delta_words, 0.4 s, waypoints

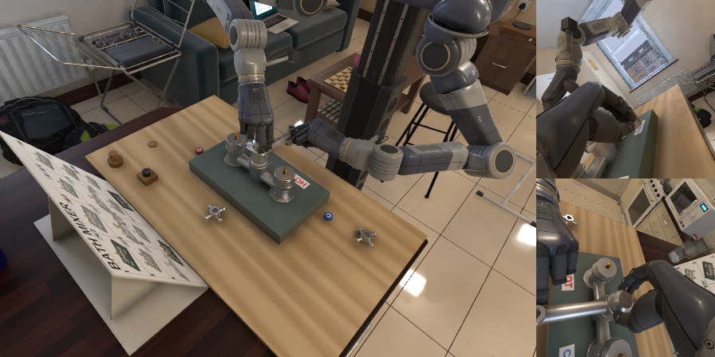R 22 538 627, 1 100 -1, 22 -1 -97, 31, tips 15 25 124, 24 70 126, 7 72 125, -9 41 57, -22 41 52. L 126 588 696, -60 70 39, 59 71 -39, 0, tips 15 -42 124, 24 -52 125, 6 -50 125, -10 -41 61, -22 -40 55. Base. Camera 713, 5 73 68, 100 -7 0

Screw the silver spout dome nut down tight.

R down 1 near 1 cw 36 close 15t501510498i499493499m500494498r499501499l500500500 L right 0 open 1t500496499i499502500m500502499r500501500l500500500 B500500500
